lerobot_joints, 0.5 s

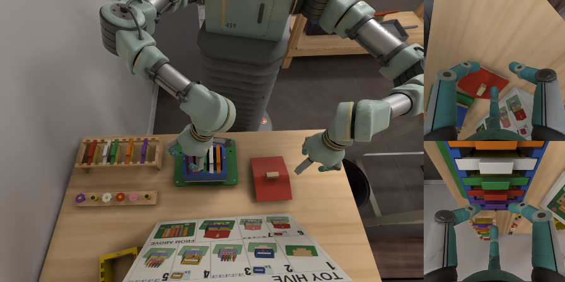R joints 103 8 -110 79 -124 113 -133, 557 -81 127, 9 -36 -93, 96 -23 18, 54, tips 0 -36 147, 32 18 146, -28 16 147. L joints 79 52 -74 104 -137 122 87, 488 289 104, 0 -1 -100, 21 98 -1, 59, tips 0 38 146, 33 -19 147, -33 -19 147. Torso joints 319. Base. Camera 779 73 705, -44 -14 -89, -24 97 -3
{"right_j1.pos": 102.6, "right_j2.pos": 7.6, "right_j3.pos": -109.8, "right_j4.pos": 79.3, "right_j5.pos": -124.1, "right_j6.pos": 113.2, "right_j7.pos": -133.2, "right_grip.pos": 38, "right_thumb_x.pos": 0.0, "right_thumb_y.pos": -35.7, "right_thumb_z.pos": 146.6, "right_index_x.pos": 32.2, "right_index_y.pos": 17.9, "right_index_z.pos": 146.3, "right_middle_x.pos": -28.0, "right_middle_y.pos": 15.9, "right_middle_z.pos": 146.6, "left_j1.pos": 79.1, "left_j2.pos": 51.6, "left_j3.pos": -74.1, "left_j4.pos": 104.2, "left_j5.pos": -136.9, "left_j6.pos": 121.8, "left_j7.pos": 87.3, "left_grip.pos": 42, "left_thumb_x.pos": 0.0, "left_thumb_y.pos": 37.8, "left_thumb_z.pos": 146.2, "left_index_x.pos": 32.5, "left_index_y.pos": -18.9, "left_index_z.pos": 146.7, "left_middle_x.pos": -32.7, "left_middle_y.pos": -18.8, "left_middle_z.pos": 146.5, "t1.pos": 318.7, "forward.pos": 0.0, "left.pos": 0.0, "turn_left.pos": 0.0}

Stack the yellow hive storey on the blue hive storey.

{"right_j1.pos": 103.5, "right_j2.pos": 23.6, "right_j3.pos": -103.7, "right_j4.pos": 92.3, "right_j5.pos": -123.1, "right_j6.pos": 115.6, "right_j7.pos": -116.8, "right_grip.pos": 100, "right_thumb_x.pos": 0.0, "right_thumb_y.pos": -82.3, "right_thumb_z.pos": 146.3, "right_index_x.pos": 71.3, "right_index_y.pos": 41.3, "right_index_z.pos": 146.4, "right_middle_x.pos": -70.5, "right_middle_y.pos": 40.5, "right_middle_z.pos": 146.9, "left_j1.pos": 78.9, "left_j2.pos": 51.6, "left_j3.pos": -74.1, "left_j4.pos": 104.3, "left_j5.pos": -136.9, "left_j6.pos": 121.6, "left_j7.pos": 87.4, "left_grip.pos": 42, "left_thumb_x.pos": 0.0, "left_thumb_y.pos": 38.1, "left_thumb_z.pos": 146.3, "left_index_x.pos": 33.0, "left_index_y.pos": -19.2, "left_index_z.pos": 146.5, "left_middle_x.pos": -32.8, "left_middle_y.pos": -19.0, "left_middle_z.pos": 146.3, "t1.pos": 319.8, "forward.pos": 0.1, "left.pos": -0.1, "turn_left.pos": 0.0}
